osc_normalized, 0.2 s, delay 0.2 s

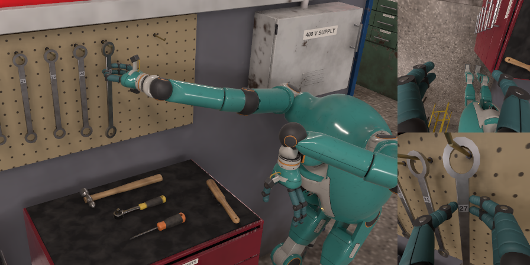R 718 -436 447, 32 -95 0, -95 -32 0, 21, tips 0 -20 145, 12 18 147, -12 18 146. L 493 226 213, 0 0 -100, 7 -100 0, 108, tips 0 64 146, 12 -62 147, -12 -62 147. Camera 1299 978 1007, -50 -73 -46, -84 54 4

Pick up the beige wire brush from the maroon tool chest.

[0.004, 0.102, -0.005, 0.006, -0.003, 0.000, 0.30, 0.000, -0.041, -0.001, 0.000, 0.041, 0.000, 0.000, 0.041, 0.000, -0.011, -0.148, -0.038, 0.001, 0.001, 0.154, -0.29, 0.000, -0.027, -0.001, 0.000, 0.048, -0.002, 0.000, 0.048, -0.002]
